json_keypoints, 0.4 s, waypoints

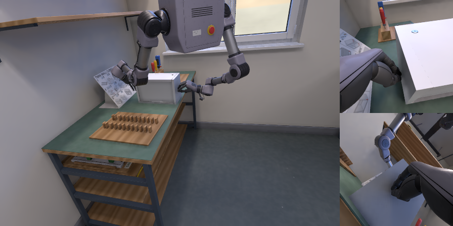R 273 -39 894, 69 63 -34, 1 47 88, 0, tips 14 38 124, 20 47 124, 5 47 123, -11 49 121, -29 53 109. L 529 198 903, -35 -32 -88, -78 61 9, 0, tips 15 -41 124, 21 -52 126, 5 -50 125, -11 -51 122, -29 -52 110. Base. Camera -891 624 1417, 80 -38 -47, -48 -87 -11
{"right": {"points": [189.7, -114.7, 935.3, 273.0, -43.3, 885.6, 273.1, -33.9, 903.3], "thumb": [13.8, 38.0, 124.1], "index": [20.4, 46.7, 123.9], "middle": [5.0, 46.8, 123.3], "ring": [-10.9, 48.7, 120.7], "little": [-29.2, 52.5, 109.1]}, "left": {"points": [570.9, 236.9, 1008.8, 520.8, 204.4, 904.2, 536.5, 192.1, 902.5], "thumb": [15.0, -41.3, 123.8], "index": [20.8, -51.9, 125.7], "middle": [5.0, -50.0, 125.1], "ring": [-11.1, -51.0, 121.6], "little": [-29.1, -51.9, 109.7]}, "base": [0.0, 0.0, 0.000]}

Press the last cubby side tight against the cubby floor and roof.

{"right": {"points": [201.6, -105.0, 933.1, 285.1, -34.0, 883.3, 285.3, -24.7, 900.9], "thumb": [14.7, 42.1, 122.3], "index": [20.4, 50.5, 125.1], "middle": [5.0, 49.2, 124.8], "ring": [-10.6, 50.5, 122.1], "little": [-29.2, 53.4, 109.0]}, "left": {"points": [561.4, 225.4, 1006.5, 509.1, 191.5, 903.5, 524.6, 179.0, 901.7], "thumb": [15.5, -44.4, 123.2], "index": [20.7, -48.3, 124.6], "middle": [5.0, -48.7, 124.2], "ring": [-11.6, -51.6, 121.6], "little": [-29.3, -52.3, 109.7]}, "base": [0.0, -0.1, 0.000]}
